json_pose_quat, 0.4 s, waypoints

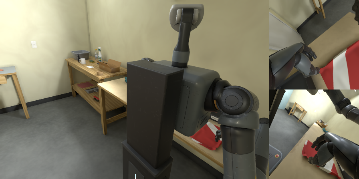R 318 -180 871, 1 35 -94, 1 94 35, 33, tips 17 22 123, 26 72 125, 6 72 124, -15 72 121. L 534 -184 870, 2 35 -94, 1 94 35, 33, tips 17 -22 123, 26 -72 124, 6 -72 124, -15 -72 121. Base. Camera -461 -309 1448, 61 69 -40, 76 -65 2
{"right": {"position": [0.318, -0.180, 0.871], "rotation": [0.005, 0.007, 0.984, 0.176], "gripper": 0.033, "thumb": [0.017, 0.022, 0.123], "index": [0.026, 0.072, 0.125], "middle": [0.006, 0.072, 0.124], "ring": [-0.015, 0.072, 0.121]}, "left": {"position": [0.534, -0.184, 0.870], "rotation": [0.007, 0.006, 0.984, 0.180], "gripper": 0.033, "thumb": [0.017, -0.022, 0.123], "index": [0.026, -0.072, 0.124], "middle": [0.006, -0.072, 0.124], "ring": [-0.015, -0.072, 0.121]}, "base": [0.000, 0.000, 0.000]}

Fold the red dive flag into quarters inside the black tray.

{"right": {"position": [0.333, -0.186, 0.899], "rotation": [0.005, 0.075, 0.991, 0.112], "thumb": [0.017, 0.021, 0.123], "index": [0.026, 0.071, 0.125], "middle": [0.006, 0.071, 0.124]}, "left": {"position": [0.532, -0.156, 0.898], "rotation": [0.003, -0.061, 0.992, 0.111]}}
